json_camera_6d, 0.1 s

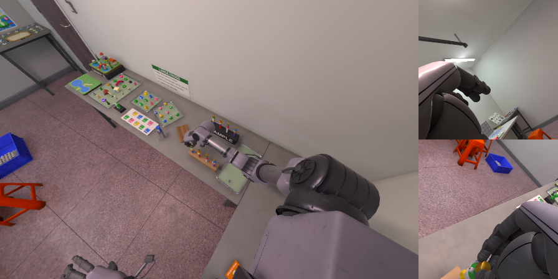R -119 39 922, 0 50 86, -99 -12 8, 8, tips 14 34 124, 21 58 125, 5 57 125, -12 41 58, -27 39 53. L -378 407 457, -77 14 63, 58 56 59, 96, tips 15 12 123, 26 -105 124, 5 -106 125, -16 -106 122, -40 -102 103. Base. Camera 983, 0 -50 -87
{"right": {"position": [-0.119, 0.039, 0.922], "rotation": [-0.147, 0.854, -0.498, -0.989, -0.125, 0.078], "gripper": 0.008, "thumb": [0.014, 0.034, 0.124], "index": [0.021, 0.058, 0.125], "middle": [0.005, 0.057, 0.125], "ring": [-0.012, 0.041, 0.058], "little": [-0.027, 0.039, 0.053]}, "left": {"position": [-0.378, 0.407, 0.457], "rotation": [0.268, -0.820, 0.506, 0.581, 0.557, 0.594], "gripper": 0.096, "thumb": [0.015, 0.012, 0.123], "index": [0.026, -0.105, 0.124], "middle": [0.005, -0.106, 0.125], "ring": [-0.016, -0.106, 0.122], "little": [-0.040, -0.102, 0.103]}, "base": [0.000, 0.000, 0.000]}

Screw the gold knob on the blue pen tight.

{"right": {"position": [-0.120, 0.038, 0.924], "rotation": [-0.587, 0.703, -0.402, -0.810, -0.508, 0.295], "gripper": 0.000, "thumb": [0.017, 0.049, 0.119], "index": [0.020, 0.051, 0.122], "middle": [0.005, 0.050, 0.123], "ring": [-0.011, 0.041, 0.056], "little": [-0.027, 0.039, 0.052]}, "left": {"position": [-0.378, 0.407, 0.457], "rotation": [0.268, -0.820, 0.507, 0.581, 0.557, 0.594], "gripper": 0.096, "thumb": [0.015, 0.012, 0.123], "index": [0.026, -0.105, 0.124], "middle": [0.005, -0.106, 0.125], "ring": [-0.016, -0.106, 0.122], "little": [-0.040, -0.102, 0.103]}, "base": [0.000, 0.000, 0.000]}
